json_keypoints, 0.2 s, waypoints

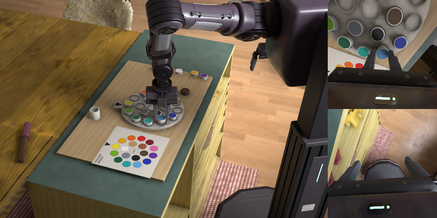R 376 -24 87, 27 1 -96, 1 -100 -1, 110. L 161 457 54, 0 0 -100, -17 -98 0, 30. Base. Camera -1139 719 1100, 78 -16 -61, -19 -98 2
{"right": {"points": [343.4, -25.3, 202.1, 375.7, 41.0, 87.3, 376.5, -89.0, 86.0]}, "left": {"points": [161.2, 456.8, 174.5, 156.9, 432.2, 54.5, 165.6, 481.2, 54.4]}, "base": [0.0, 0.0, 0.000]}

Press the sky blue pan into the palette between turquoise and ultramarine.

{"right": {"points": [343.1, -25.7, 202.0, 375.4, 40.7, 87.1, 376.3, -89.3, 85.9]}, "left": {"points": [161.5, 457.0, 175.0, 158.1, 437.3, 55.0, 165.1, 476.8, 55.0]}, "base": [-0.1, 0.1, 0.000]}
